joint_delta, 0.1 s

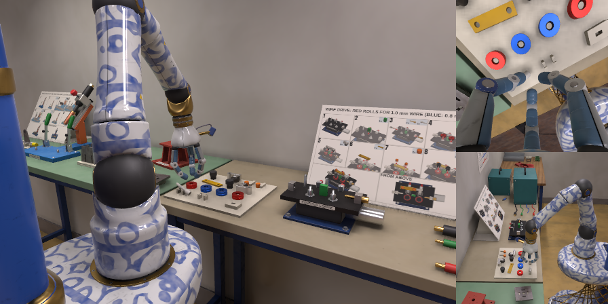R joints -49 17 -27 116 1 50 173, 419 140 73, 3 -12 -99, -87 -50 3, 23, tips 0 -20 147, 17 10 147, -17 10 147. Torso joints 502. Base. Camera -300 -450 389, 82 52 -26, 53 -85 -2

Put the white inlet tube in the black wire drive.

R474548482488534495490501t500500500i500500500m500500500 T501 B500500500
